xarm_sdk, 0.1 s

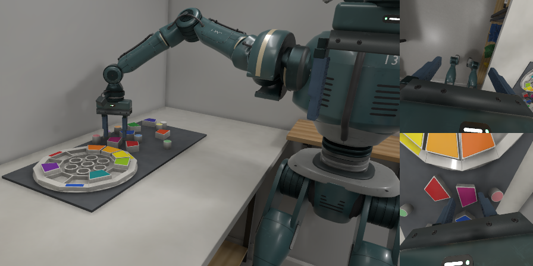R 125 -716 833, 1 2 -100, 52 -85 -1, 53. L 478 51 1126, 0 0 -100, 0 -100 0, 110. Base. Camera 874 62 1215, -82 -48 -32, -52 85 7
right.set_servo_cartesian([125.0, -716.1, 833.4, -179.4, -0.8, 31.2])
right.set_gripper_position(411)
left.set_servo_cartesian([477.6, 51.2, 1126.4, 180.0, 0.0, 0.0])
left.set_gripper_position(850)
base.move(0.0, 0.0, 0.0)

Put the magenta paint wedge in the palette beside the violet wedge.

right.set_servo_cartesian([127.6, -718.0, 823.4, -179.4, -0.1, 31.2])
left.set_servo_cartesian([477.6, 51.2, 1126.3, 180.0, 0.0, 0.0])
